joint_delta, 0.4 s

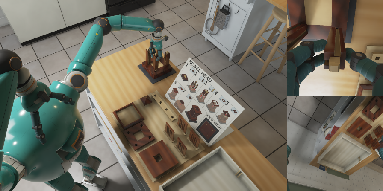R joints 162 53 -61 96 -40 115 -172, 209 -54 566, 26 0 -96, 0 100 0, 126, tips 0 -75 146, 12 74 147, -12 74 147. L joints 71 117 -78 72 -62 78 -67, 308 706 179, 0 0 -100, 78 -62 0, 20, tips 0 19 145, 12 -18 146, -12 -18 146. Torso joints 451. Base. Camera 599 -312 1194, -21 56 -80, 94 34 0

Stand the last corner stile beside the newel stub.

L497499499506497494505485t500476489i500519492m500519493 B500500500
